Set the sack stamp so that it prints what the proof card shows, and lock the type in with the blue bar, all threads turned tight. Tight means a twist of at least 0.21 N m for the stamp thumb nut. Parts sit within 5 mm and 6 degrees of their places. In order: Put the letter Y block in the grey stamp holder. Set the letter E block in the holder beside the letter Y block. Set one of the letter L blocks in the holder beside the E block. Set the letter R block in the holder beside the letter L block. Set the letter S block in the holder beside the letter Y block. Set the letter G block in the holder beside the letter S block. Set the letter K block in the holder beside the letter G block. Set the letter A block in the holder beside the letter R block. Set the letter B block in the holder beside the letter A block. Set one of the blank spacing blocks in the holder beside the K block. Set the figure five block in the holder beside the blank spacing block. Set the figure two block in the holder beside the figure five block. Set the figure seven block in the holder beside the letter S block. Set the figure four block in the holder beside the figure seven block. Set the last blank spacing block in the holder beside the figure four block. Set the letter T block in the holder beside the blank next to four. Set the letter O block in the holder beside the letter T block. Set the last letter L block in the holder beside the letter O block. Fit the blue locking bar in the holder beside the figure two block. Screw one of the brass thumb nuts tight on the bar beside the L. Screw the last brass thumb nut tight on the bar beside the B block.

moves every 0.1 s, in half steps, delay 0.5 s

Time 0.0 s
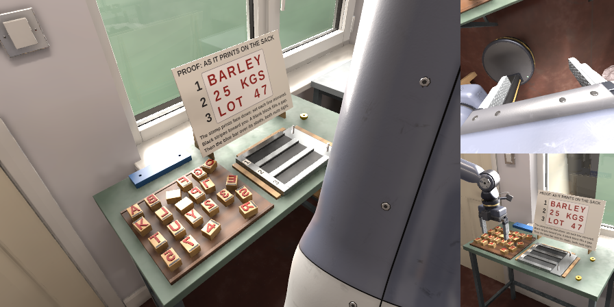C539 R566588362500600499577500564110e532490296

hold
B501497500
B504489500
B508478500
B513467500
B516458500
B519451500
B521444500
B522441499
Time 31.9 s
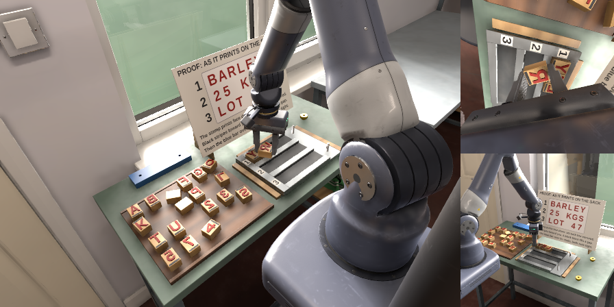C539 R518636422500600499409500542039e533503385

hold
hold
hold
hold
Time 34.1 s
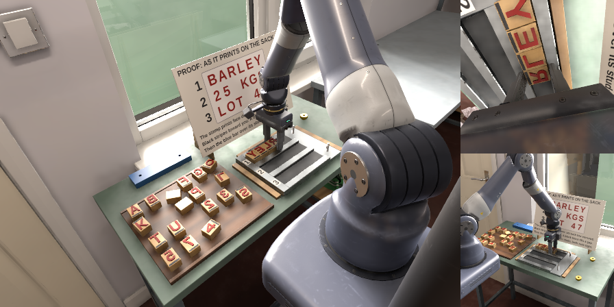C539 R525649443501600499436501577048e535518401

R498446492
R482446464502504501500
R467464431500506500500
R453478404500508500500
R444486387500508500500
R441494381499508502500
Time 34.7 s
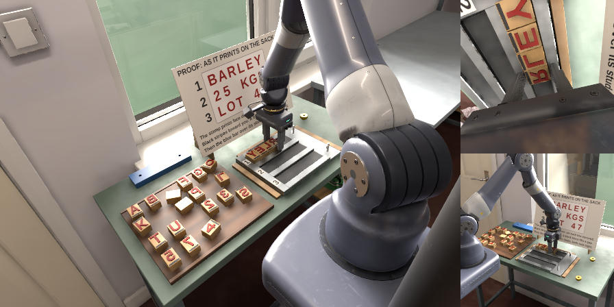C539 R525647443500600500436501577049e536516400

R443500384499508502500
R445512385498510499500
R445522390498508499500
R458526414499506502500
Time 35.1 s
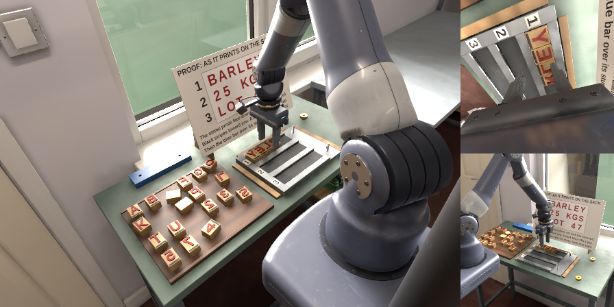C539 R518639430500600501439500579049e533507389

R472524441499504502500
R487516471
R496506491
hold
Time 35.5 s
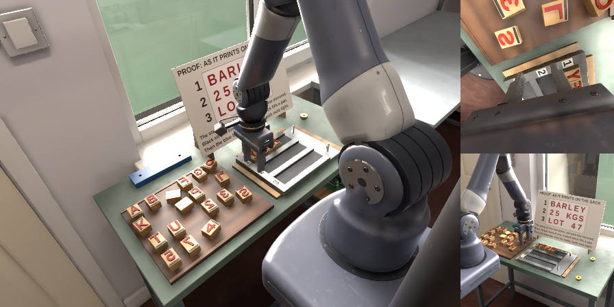C539 R506639404501600501444500583049e523502378

hold
hold
hold
hold
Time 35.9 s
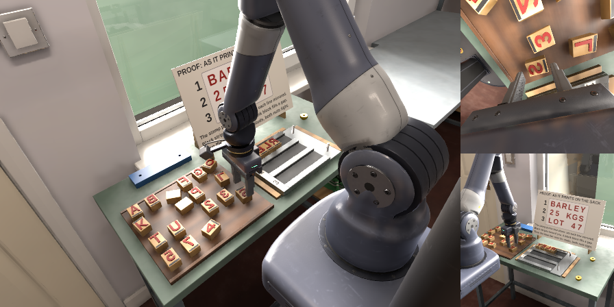C539 R499644391501600501447500585049e514503374

R502500501
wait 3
R500512500500502500500
R500526500
R500528500
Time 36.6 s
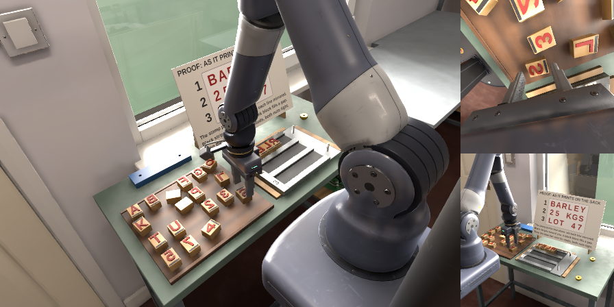C539 R499644391500600500447500585049e514503374

R500524500
R500514500
R503506499
hold
hold
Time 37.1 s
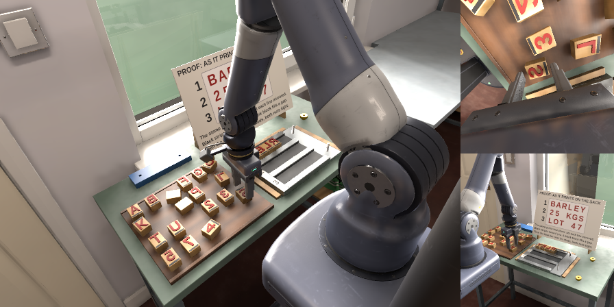C539 R499647391500600500447500585049e513506376

R500498500499500502480
hold
hold
hold
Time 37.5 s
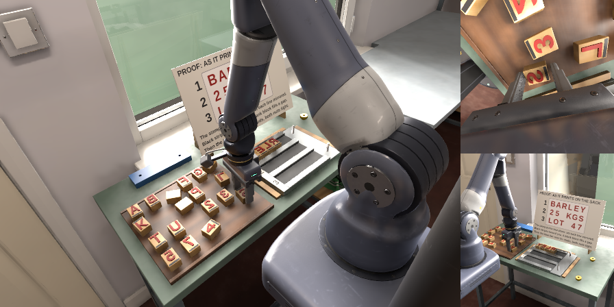C539 R499650391500600500447500585049e510509378

hold
hold
R503470499
R503442499500502500500
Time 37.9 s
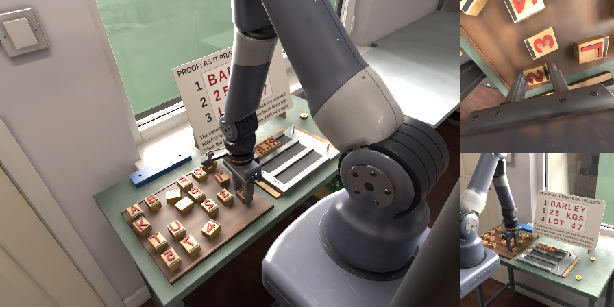C539 R499650391500600500447500585040e511509379

R505440503500514500500
R508456510500530500500
R513472517500552500500
R515484521498570499500
R519490523498580499500
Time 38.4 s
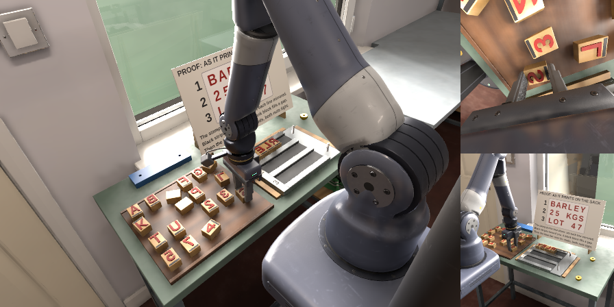C539 R499646391500600500447500585039e514504375

R519492523500582500500
R519496523502580501500
R520498526500582500500
R521498524500580500500
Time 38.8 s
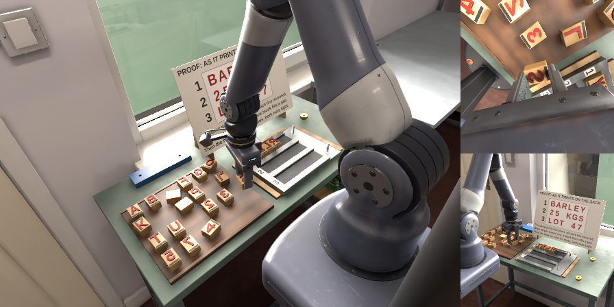C539 R500638393500600500468500595039e519499372

R519498523500580500500
R518498525500582500500
R518500525500582500500
R519500523500582500500
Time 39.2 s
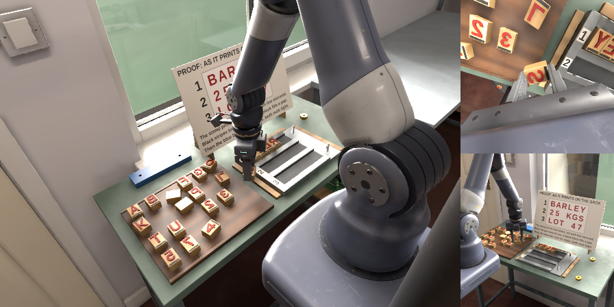C539 R504636398500600500527500596039e523499373

R519500523500580500500
R519500523500580500500
R521500524500580500500
R519504523500582500500
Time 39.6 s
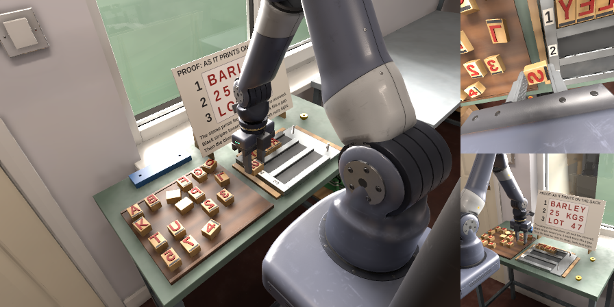C539 R508636404500600500582500557039e526500377

R519508523502580501500
R518512525502580501500
R519516523500576500500
R515514518500562500500
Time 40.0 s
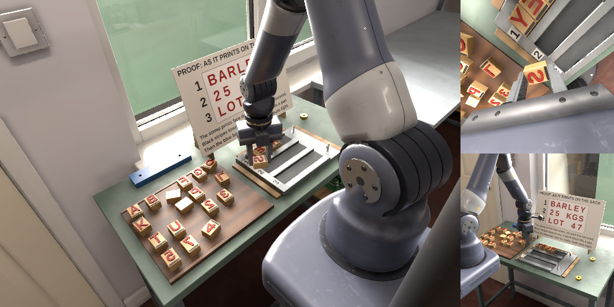C539 R512636409500600500600500508039e528500379

R509510512500544500500
R504504505500522500500
hold
R503498499
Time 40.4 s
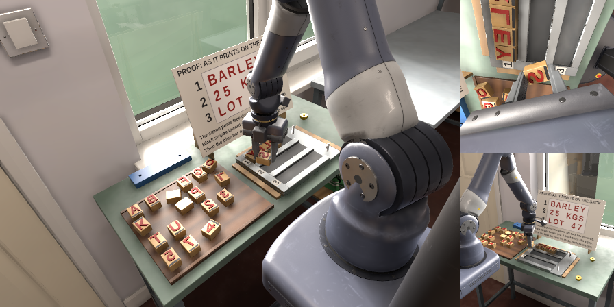C539 R516639415500600500582500443039e530503384

R501500498500500500500
hold
hold
R502516501
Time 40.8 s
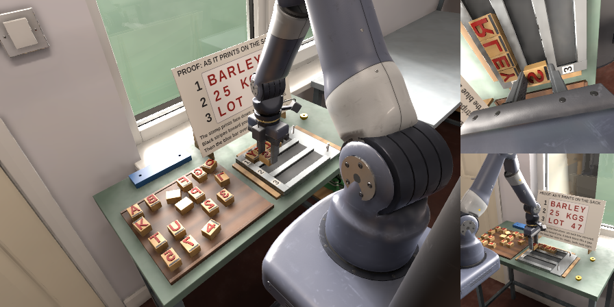C539 R518641417500600500564500423039e531504386

R502534501
R500534500
R501524498
R499516497
R498510496
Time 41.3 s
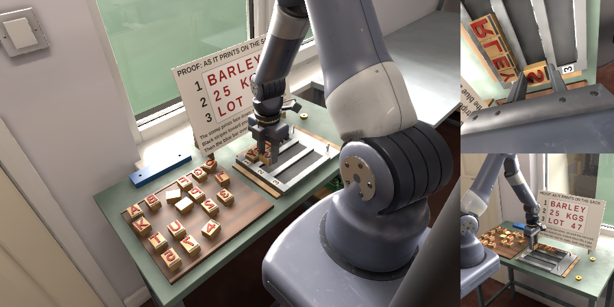C539 R518642417500600500564500423039e530505387

hold
R498502499500500500510
hold
hold
